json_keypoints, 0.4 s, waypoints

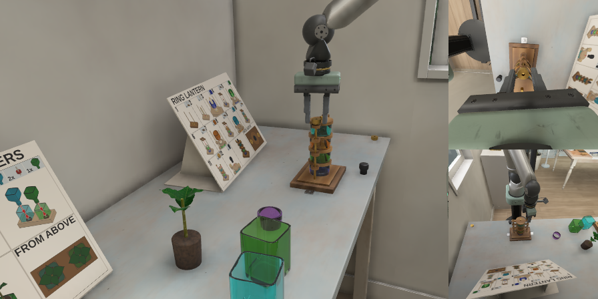R 464 56 196, 0 0 -100, 99 14 0, 33. Base. Camera 211 1046 489, 45 -83 -34, -89 -46 -6
{"arm": {"points": [463.9, 56.3, 316.5, 437.1, 52.3, 196.6, 490.0, 59.7, 196.4]}, "base": [0.0, 0.0, 0.000]}

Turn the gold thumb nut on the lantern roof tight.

{"arm": {"points": [464.1, 56.3, 316.3, 445.8, 53.2, 196.4, 481.8, 58.8, 196.3]}, "base": [0.0, 0.1, 0.000]}
